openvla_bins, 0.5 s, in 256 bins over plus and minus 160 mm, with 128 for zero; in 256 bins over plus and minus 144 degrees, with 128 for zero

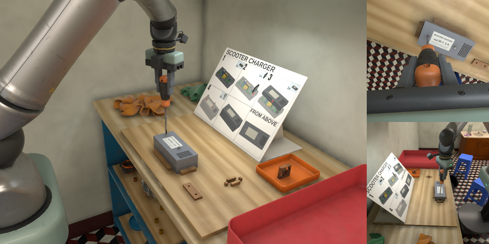R -57 -102 990, 0 89 46, 83 26 -50, 32. Camera 1391, 1 -89 -45

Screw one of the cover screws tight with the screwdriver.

127 135 130 128 142 135 51
